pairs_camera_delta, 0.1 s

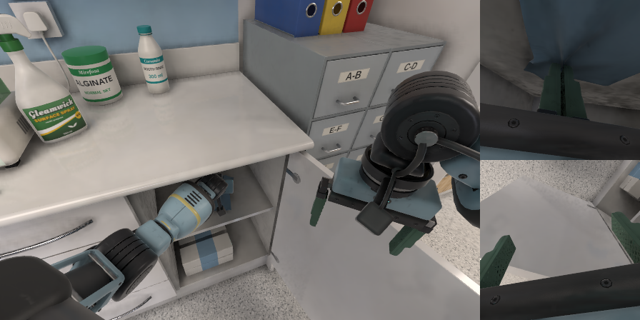R 182 113 352, 0 75 66, -91 -27 31, 110. L -77 108 871, 2 14 99, -100 0 2, 2. Head 24 41. Camera 1205, 0 -75 -66

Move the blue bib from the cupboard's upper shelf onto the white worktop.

R: position x=+0 y=+0 z=+0 | L: position x=+0 y=-10 z=-9 rotation rx=-0.1 ry=-0.1 rz=+0.0 grip=-1
